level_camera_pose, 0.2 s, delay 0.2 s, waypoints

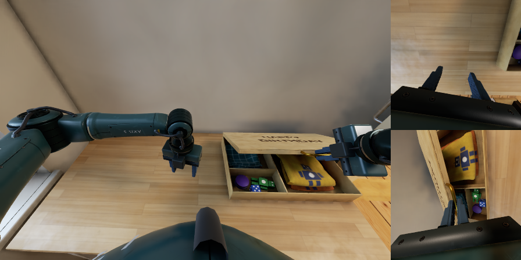R 367 335 265, 1 84 54, -1 54 -84, 8. L -39 439 280, 0 100 0, 97 0 -25, 61. Base. Head 4 42. Camera 1320, 0 67 74, 100 0 0
R592584316501584554499554416008 L490610320500600500597500475061 B500500500 E500500

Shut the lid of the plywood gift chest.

R592592311501583556499556417006 L491610320500600500597500475061
